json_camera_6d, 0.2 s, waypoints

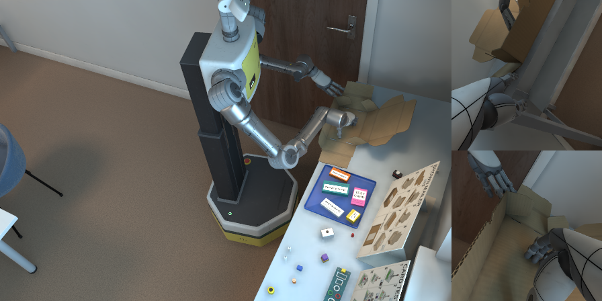R 597 -109 2226, 17 58 79, 63 -68 37, 85, tips 10 -2 134, 24 98 135, 6 99 135, -11 102 132. L 562 -322 2446, 45 39 81, -66 -46 59, 58, tips 26 -88 116, 37 -158 100, 7 -168 108, -25 -158 103. Base. Camera 2587, -15 -59 -79
{"right": {"position": [0.597, -0.109, 2.226], "rotation": [-0.760, -0.435, 0.482, 0.627, -0.684, 0.371], "gripper": 0.085, "thumb": [0.010, -0.002, 0.134], "index": [0.024, 0.098, 0.135], "middle": [0.006, 0.099, 0.135], "ring": [-0.011, 0.102, 0.132]}, "left": {"position": [0.562, -0.322, 2.446], "rotation": [-0.603, 0.796, -0.051, -0.661, -0.464, 0.590], "gripper": 0.058, "thumb": [0.026, -0.088, 0.116], "index": [0.037, -0.158, 0.100], "middle": [0.007, -0.168, 0.108], "ring": [-0.025, -0.158, 0.103]}, "base": [0.000, 0.000, 0.000]}

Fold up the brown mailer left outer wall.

{"right": {"position": [0.596, -0.099, 2.236], "rotation": [-0.760, -0.442, 0.477, 0.630, -0.684, 0.369], "gripper": 0.081, "thumb": [0.010, 0.002, 0.134], "index": [0.025, 0.099, 0.135], "middle": [0.006, 0.100, 0.136], "ring": [-0.011, 0.102, 0.132]}, "left": {"position": [0.564, -0.330, 2.436], "rotation": [-0.566, 0.823, 0.041, -0.654, -0.478, 0.586], "gripper": 0.059, "thumb": [0.027, -0.088, 0.116], "index": [0.037, -0.158, 0.100], "middle": [0.006, -0.170, 0.105], "ring": [-0.025, -0.160, 0.101]}, "base": [0.000, 0.000, 0.000]}
